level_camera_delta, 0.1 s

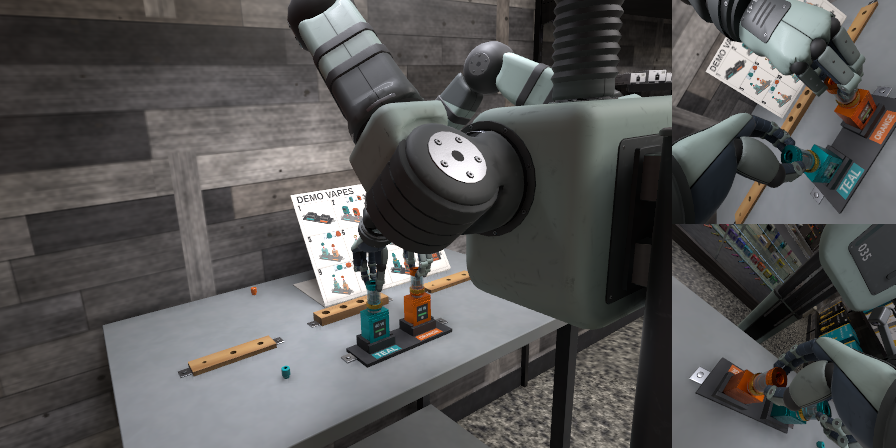R 146 311 833, -1 100 -1, 31 0 -95, 22, tips 12 22 104, 20 56 105, 5 57 105, -9 34 52. L 53 309 773, 0 100 -1, 32 0 -95, 21, tips 14 -21 104, 20 -54 105, 5 -56 105, -8 -34 52. Base. Camera 451, -2 24 97, 100 7 0

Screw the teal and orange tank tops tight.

R499500499500536500485t501509498i500497499m500495498r500500499 L499501499500537499485t499492498i500504499m500504499r500500498 B500500500
